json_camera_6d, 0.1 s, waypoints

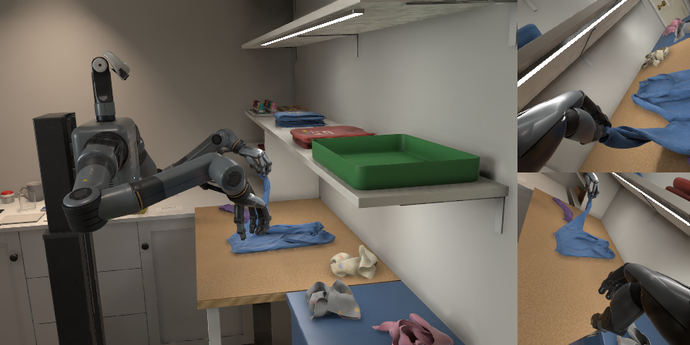R -28 169 1349, 3 97 22, 58 -20 79, 37, tips 17 20 124, 26 73 125, 6 73 125, -15 73 121. L 11 6 1968, 37 91 18, -86 26 45, 0, tips 12 -49 122, 24 -57 126, 6 -66 123, -13 -55 121. Base. Camera 1463, -4 -97 -22
{"right": {"position": [-0.028, 0.169, 1.349], "rotation": [-0.814, -0.104, 0.571, 0.580, -0.197, 0.790], "gripper": 0.037, "thumb": [0.017, 0.020, 0.124], "index": [0.026, 0.073, 0.125], "middle": [0.006, 0.073, 0.125], "ring": [-0.015, 0.073, 0.121]}, "left": {"position": [0.011, 0.006, 1.968], "rotation": [-0.364, 0.315, -0.876, -0.856, 0.258, 0.448], "gripper": 0.000, "thumb": [0.012, -0.049, 0.122], "index": [0.024, -0.057, 0.126], "middle": [0.006, -0.066, 0.123], "ring": [-0.013, -0.055, 0.121]}, "base": [0.000, 0.000, 0.000]}

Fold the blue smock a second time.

{"right": {"position": [-0.028, 0.169, 1.350], "rotation": [-0.815, -0.101, 0.570, 0.578, -0.196, 0.792], "gripper": 0.037, "thumb": [0.017, 0.020, 0.123], "index": [0.026, 0.073, 0.125], "middle": [0.006, 0.073, 0.124], "ring": [-0.015, 0.073, 0.121]}, "left": {"position": [0.007, -0.002, 1.953], "rotation": [-0.407, 0.343, -0.847, -0.831, 0.247, 0.499], "gripper": 0.000, "thumb": [0.020, -0.075, 0.109], "index": [0.022, -0.032, 0.115], "middle": [0.006, -0.062, 0.122], "ring": [-0.013, -0.056, 0.121]}, "base": [0.000, 0.000, 0.000]}
